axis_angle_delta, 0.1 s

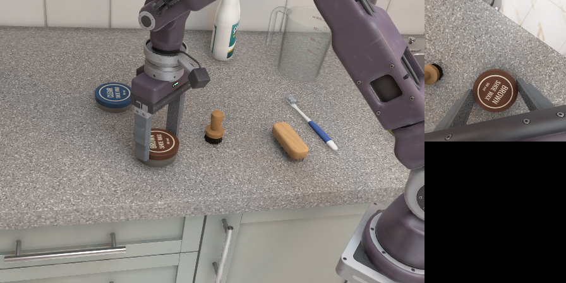R 555 -9 944, 0 0 -100, 0 100 0, 80. Camera 148 602 1526, 35 -71 -61, -84 -53 13

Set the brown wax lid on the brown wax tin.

position: 0.0 0.0 -0.6; gripper: 7.0
